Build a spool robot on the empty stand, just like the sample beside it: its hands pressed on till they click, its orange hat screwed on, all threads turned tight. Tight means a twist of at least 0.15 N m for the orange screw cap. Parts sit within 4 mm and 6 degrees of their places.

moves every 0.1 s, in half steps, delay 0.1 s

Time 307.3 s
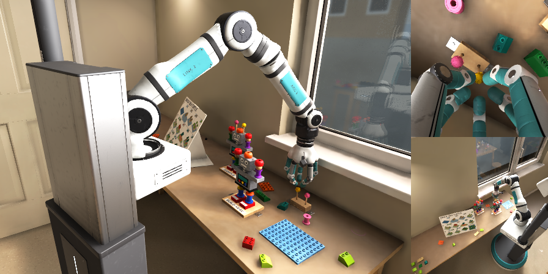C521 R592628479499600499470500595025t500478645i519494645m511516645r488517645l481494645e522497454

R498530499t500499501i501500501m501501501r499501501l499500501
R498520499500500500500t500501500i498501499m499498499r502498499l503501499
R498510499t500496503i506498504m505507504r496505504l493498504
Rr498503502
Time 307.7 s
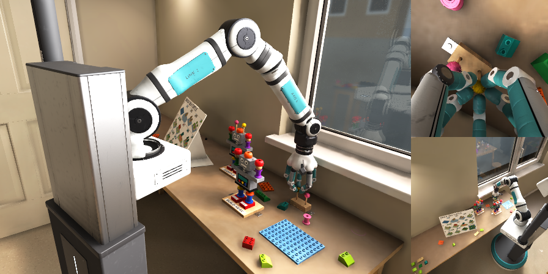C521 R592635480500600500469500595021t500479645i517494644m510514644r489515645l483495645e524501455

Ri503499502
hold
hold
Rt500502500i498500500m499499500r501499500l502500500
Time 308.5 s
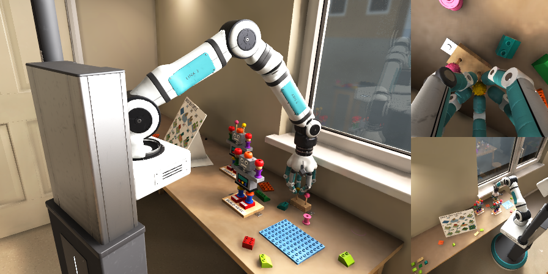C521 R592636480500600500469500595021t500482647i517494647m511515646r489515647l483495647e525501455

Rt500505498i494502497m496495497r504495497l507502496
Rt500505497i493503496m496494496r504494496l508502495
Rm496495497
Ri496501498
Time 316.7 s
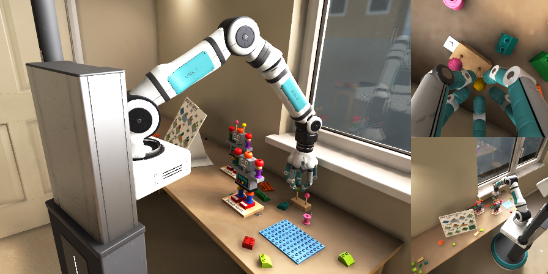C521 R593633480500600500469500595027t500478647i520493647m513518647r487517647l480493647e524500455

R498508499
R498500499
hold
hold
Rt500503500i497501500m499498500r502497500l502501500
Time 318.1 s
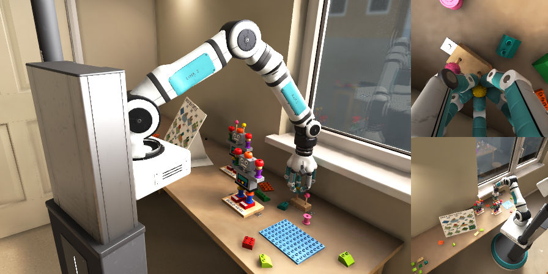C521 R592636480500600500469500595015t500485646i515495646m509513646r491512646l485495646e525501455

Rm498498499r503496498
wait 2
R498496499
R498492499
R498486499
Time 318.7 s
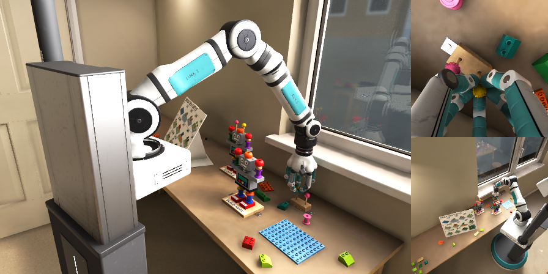C521 R592636480500600500469500595014t500485646i514496646m509513646r491512647l486495646e525501455

R498482499
R498476499
R498466499
R500444500
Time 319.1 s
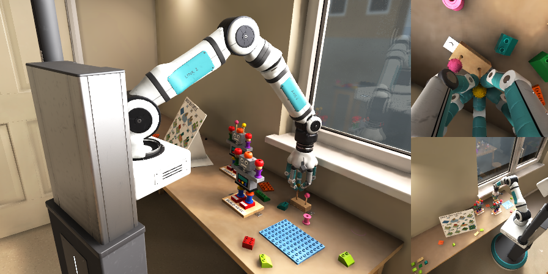C521 R592632480500600500469500595014t500485646i514496646m509513646r491512647l486495646e523499455

R498424499
R498412499
R498410499500502500500m499498499r504495497l504501497
R491410499500510500500
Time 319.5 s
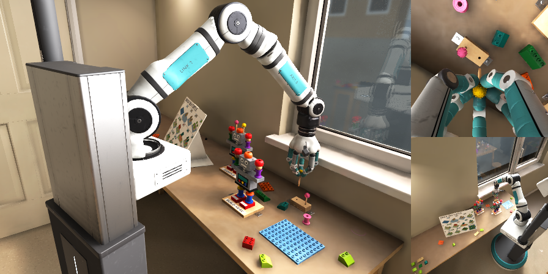C521 R592615480500600500469500595014t500485646i514496646m509513646r491512647l486495646e517491452

R479408495500520500500
R452414492500534500500
R428426488502546501500
R415442486501554503500
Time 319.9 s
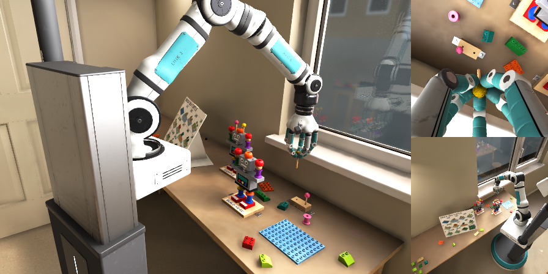C521 R585596479501600500489500599014t500485646i514496646m509513646r492512646l486495645e506480449

R409454485499558502500
R406462485499560502500
R405466484499560502500
R403470483499554502500
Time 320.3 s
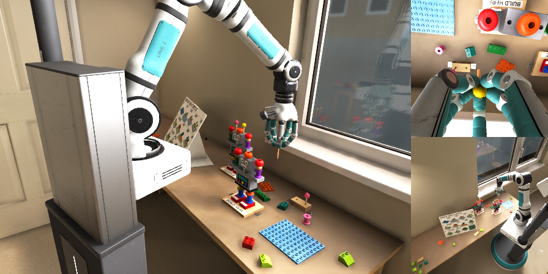C521 R565587476500600500532500595014t500485646i514496646m509513646r492512646l486495645e489469444

R406472483502548501500
R422478486502534501500
R446484490499520502500
R474492495499510502500
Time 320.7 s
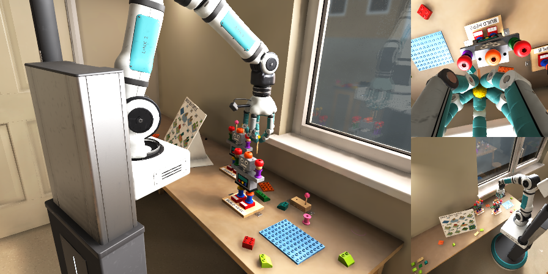C521 R547581473501600500560500580014t500485646i514496646m509513646r492512646l486495645e471463437

hold
R501500498
hold
hold
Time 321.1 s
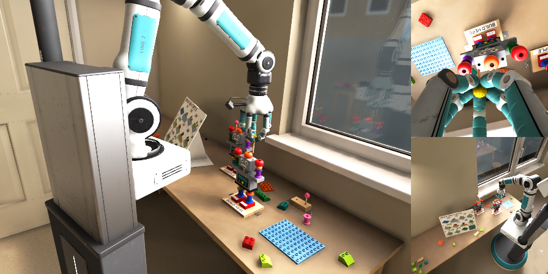C521 R545581472500600500562500578014t500485646i514496646m509513646r492512646l486495645e468462436

hold
hold
R501498498
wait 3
R499504497503500499500
R498512496507500497500
R499518494506500494500r503494496l504501498
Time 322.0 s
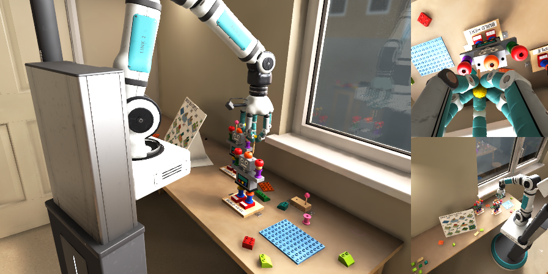C521 R545582472500600501562499579014t500485646i514496646m509513646r492512646l486495645e468462436

R497520493505500496500
R498518496
R498516499
R500514500
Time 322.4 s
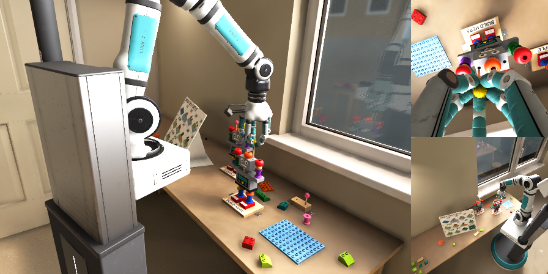C521 R545586472502600504562495578014t500485646i514496646m509513646r491511646l486495645e469462436

R500510500
R499508497
R499506497
hold
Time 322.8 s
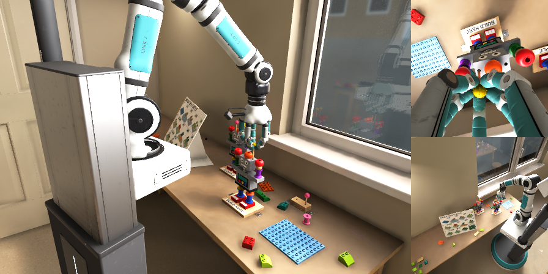C521 R545588472502600504562495578014t500485646i514496646m509513646r491511646l486495645e470463436

R500500500
hold
hold
R499504497
R499510497i494502497r504495497l503501499
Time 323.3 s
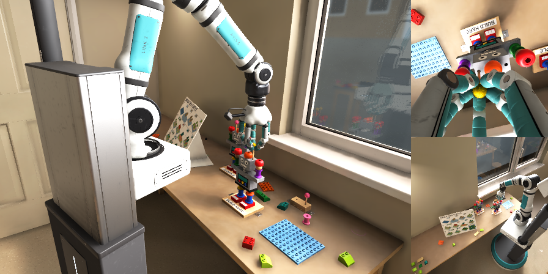C521 R545589472502600504562495578014t500485646i514496646m509513646r491511646l486495645e471463437

R498510499
R500508500
R501506496503500502500
R502506494508500503500
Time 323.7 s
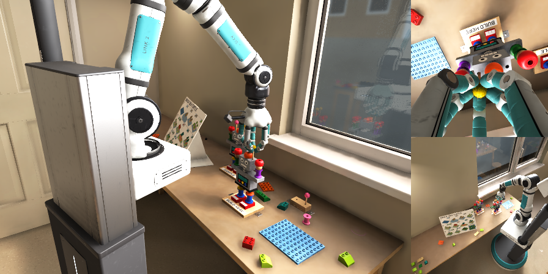C521 R545591472502600504562495578014t500485646i514496646m509513646r492512646l486495646e472463437

R502502494508500503500
R502500494507500504500
hold
hold
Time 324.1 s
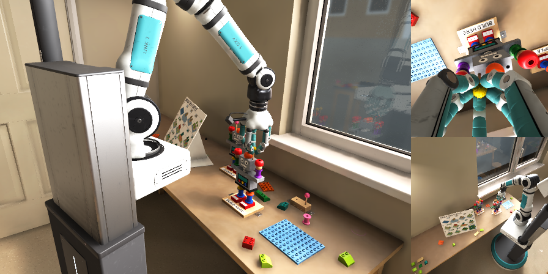C521 R545592471500600509562493578014t500485646i514496646m509513646r492512646l486495646e473463437

hold
Rt500502499i497501498m499499499r502497498l502501499
R498500499t500499500i499500500m500499500r500499500l501500500
Ri501500500m500501500r500501500l499500500
Rt500499500m501501500r499501500
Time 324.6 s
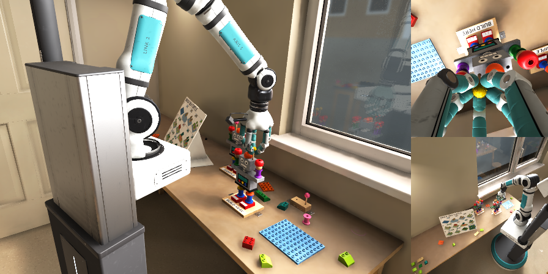C521 R545592471499600510562493578015t500485646i515496646m509513646r491512646l486495646e473463437

R501500498t500497500i503499500m502503500r498503500l497499500
Rt500494500i507498500m504506500r496506500l493498500
Rt500492501i508497501m505507501r495507501l492497501
Rm504505501l493498501
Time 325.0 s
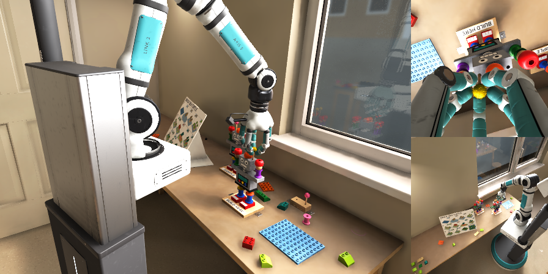C521 R545592471499600510562493578023t500480646i519495646m512516645r489515646l482494646e474463437

hold
R498494499i502499500
R499476497
R506458499
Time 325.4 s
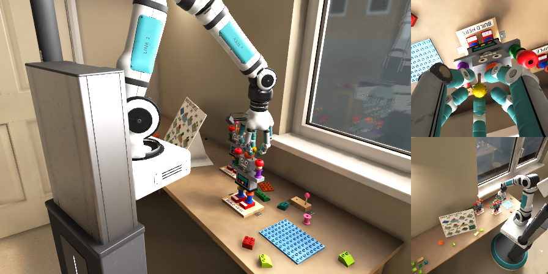C521 R545591471499600510562493578033t500475647i523493647m515520646r486520647l477493647e473463437

R533462498500504500500
R562480498497506501500
R592512496494510501500
R612540495494514501500
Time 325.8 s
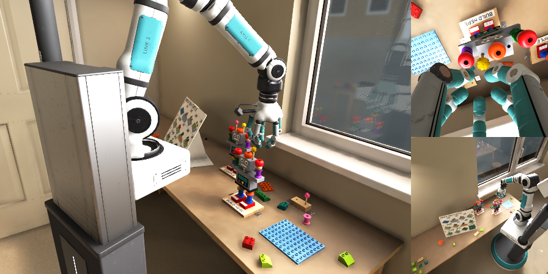C521 R552585471499600509564493577033t500475647i524492647m515520646r486520647l476493647e475464437

R619560495494516501500
R615568498494518498500
R606576496494518498500
R597584495494516498500
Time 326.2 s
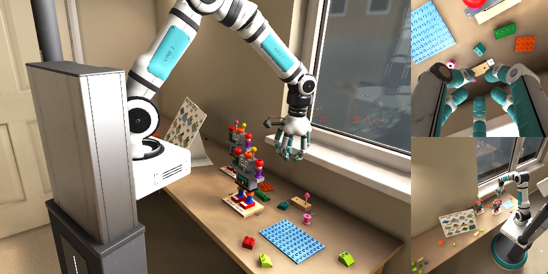C521 R577596470499600504573498569033t500475647i524492647m515520646r486520647l476493647e499474443

R582596497495514497500
R562602498497512498500
R534586499497508498500
R513562499
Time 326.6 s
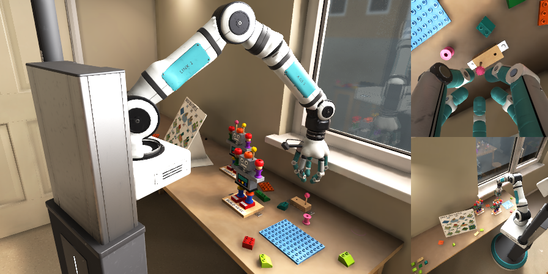C521 R597620470499600500580501560033t500475647i524492647m515520646r486520647l476493647e519491448

R500530500
R498508499
hold
hold
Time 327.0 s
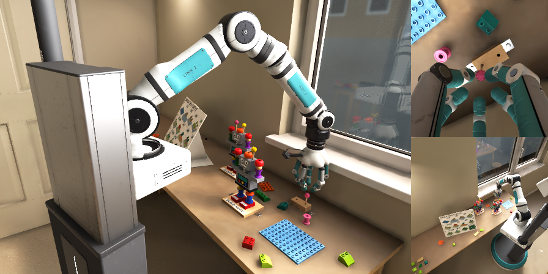C521 R598626469500600500580500560033t500475647i524492647m515520646r486520647l476493647e523496449

hold
hold
R497496501
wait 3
R499504502t500503500i497501500m498498500r501498500l503501500
R501512503t500504498i495501498m497497498r503495497l505501498
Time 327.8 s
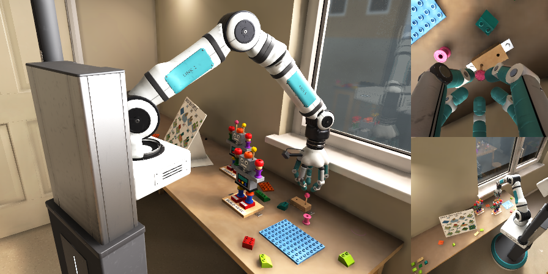C521 R597625470500600500580500560033t500475647i524492647m515520646r486520647l476493647e523496449

R501516503t500502500i499500500m499500500r501498500l501500500
R499520502i499500500m499499500l501500500
R497528501m500500501
R498534499
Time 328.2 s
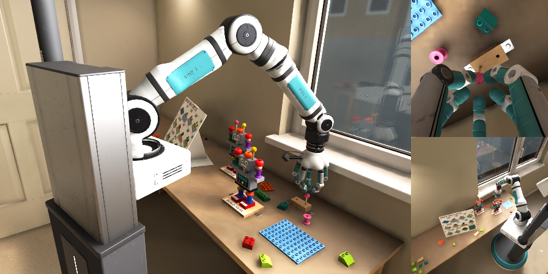C521 R598629470500600500580500560028t500478647i521493646m513519646r487517647l479493646e525499450

R498530499
R498522499
hold
hold
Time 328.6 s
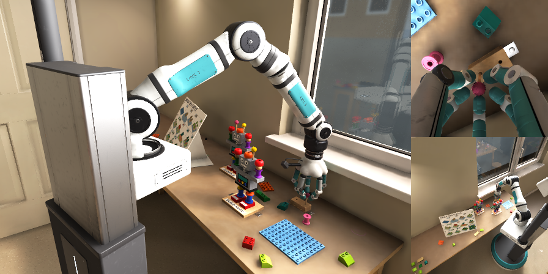C521 R598636470500600500580500560028t500478647i521493646m513518646r487518647l479493646e527502450

R498498499
hold
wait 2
Rt500504499i497501500m498497500r503496499l503501500
Rt500506499i496502500m498496500r504495499l504501500
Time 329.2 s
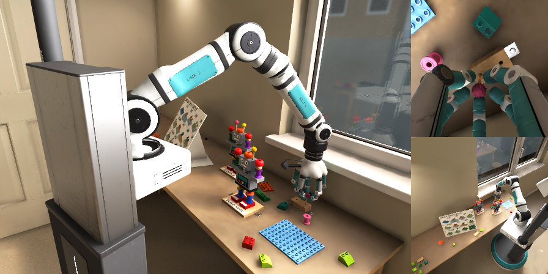C521 R598636470500600500580500560028t500478647i521493646m513518646r487518647l479493646e527503450

Ri496502500m497496500r503496500l504501500
Rt500499500i499500500m500499500r501499500l501500500
Rt500503499i495502498m497495498r503496498l505502498
Rt500501500i499500500m499499500r501499500l501501500
